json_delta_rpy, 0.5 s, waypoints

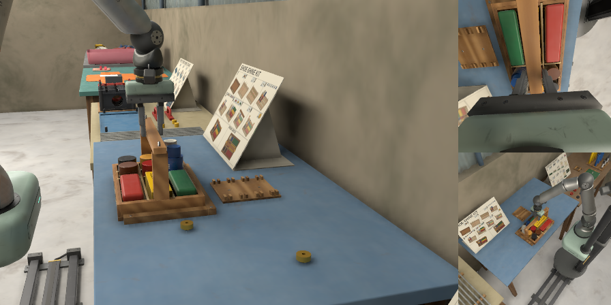R 405 196 164, 0 0 -100, -100 1 0, 30. Base. Camera 286 -946 441, 26 92 -28, 96 -27 0

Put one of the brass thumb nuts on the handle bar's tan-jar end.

{"arm": {"position": {"x": 0.2, "y": -1.1, "z": 19.8}, "rotation": {"roll": 0.0, "pitch": 0.0, "yaw": 0.7}, "grip": 0.37}, "base": {"forward": 0.0, "left": 0.1, "turn_left": 0.0}}
